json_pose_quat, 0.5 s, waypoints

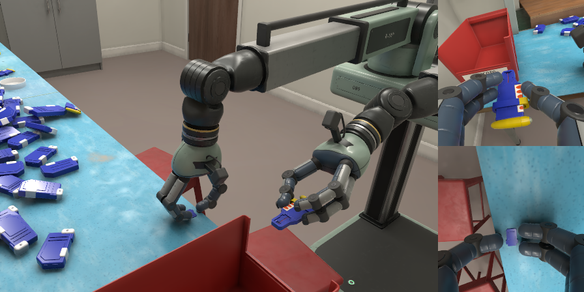R 767 -125 0, 10 1 -99, 99 -9 10, 16, tips 0 -17 129, 12 16 130, -12 16 130. L 707 49 102, 93 3 -38, -7 -96 -26, 25, tips 0 21 145, 12 -18 146, -12 -24 147. Camera 1085 314 434, -57 -67 -48, -77 63 4
{"right": {"position": [0.767, -0.125, 0.000], "rotation": [0.032, 0.738, 0.673, 0.040], "gripper": 0.016, "thumb": [0.000, -0.017, 0.129], "index": [0.012, 0.016, 0.130], "middle": [-0.012, 0.016, 0.130]}, "left": {"position": [0.707, 0.049, 0.102], "rotation": [0.088, -0.823, 0.102, -0.552], "gripper": 0.025, "thumb": [0.000, 0.021, 0.145], "index": [0.012, -0.018, 0.146], "middle": [-0.012, -0.024, 0.147]}}

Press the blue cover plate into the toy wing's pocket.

{"right": {"position": [0.768, -0.126, 0.000], "gripper": 0.002, "thumb": [0.000, -0.012, 0.129], "index": [0.012, 0.007, 0.130], "middle": [-0.012, 0.007, 0.130]}, "left": {"gripper": 0.010, "thumb": [0.000, 0.017, 0.144], "index": [0.012, -0.019, 0.146], "middle": [-0.012, -0.018, 0.146]}}
